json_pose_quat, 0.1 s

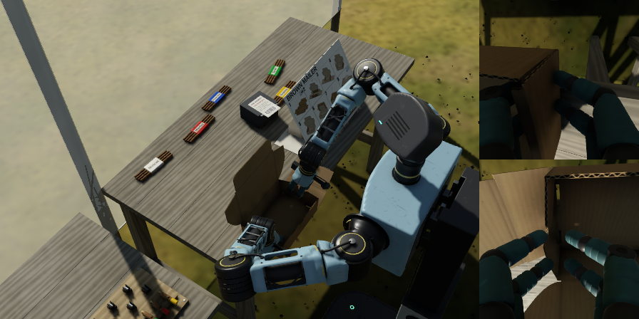R 411 -114 91, 23 -6 -97, 3 100 -6, 19, tips 18 -20 130, 19 15 129, -19 14 129, -19 -14 129. L 381 124 30, 6 -26 -96, 3 96 -26, 4, tips 19 0 128, 19 -20 129, -19 -20 129, -19 0 128. Base. Camera -124 867 1495, 42 -52 -75, -81 -58 -6
{"right": {"position": [0.411, -0.114, 0.091], "rotation": [0.115, 0.013, 0.993, -0.030], "gripper": 0.019, "thumb": [0.018, -0.020, 0.130], "index": [0.019, 0.015, 0.129], "middle": [-0.019, 0.014, 0.129], "ring": [-0.019, -0.014, 0.129]}, "left": {"position": [0.381, 0.124, 0.030], "rotation": [0.033, 0.010, 0.991, -0.132], "gripper": 0.004, "thumb": [0.019, 0.000, 0.128], "index": [0.019, -0.020, 0.129], "middle": [-0.019, -0.020, 0.129], "ring": [-0.019, 0.000, 0.128]}, "base": [0.000, 0.000, 0.000]}

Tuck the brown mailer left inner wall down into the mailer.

{"right": {"position": [0.418, -0.089, 0.116], "rotation": [0.064, 0.004, 0.997, 0.032], "gripper": 0.029, "thumb": [0.018, -0.023, 0.131], "index": [0.019, 0.023, 0.131], "middle": [-0.019, 0.023, 0.131], "ring": [-0.019, -0.023, 0.131]}, "left": {"position": [0.381, 0.123, 0.030], "rotation": [0.034, 0.011, 0.991, -0.132], "gripper": 0.000, "thumb": [0.019, -0.013, 0.120], "index": [0.019, -0.001, 0.121], "middle": [-0.019, 0.001, 0.121], "ring": [-0.019, -0.020, 0.114]}}
